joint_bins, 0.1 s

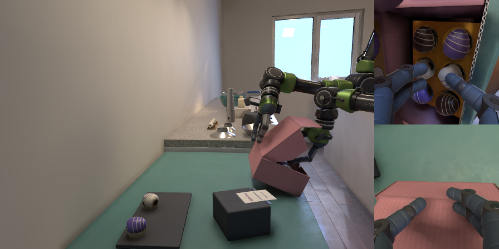R joints -13 12 91 49 -82 91, 576 -2 160, 27 21 -94, 16 -97 -17, 32, tips 0 -23 145, 12 22 147, -12 29 148. L joints -42 -4 99 -6 -89 44, 467 -18 92, 75 2 -67, -66 -2 -75, 24, tips 0 21 145, 12 -20 147, -12 -20 146. Torso joints 786. Base. Camera 608 980 394, 22 -96 -18, -98 -21 -4

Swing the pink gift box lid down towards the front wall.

128 130 125 128 127 129 59 128 128 128 128 128 128 128 126 128 130 130 127 131 125 125 52 128 128 128 128 128 128 128 128 128 128 128 128 128
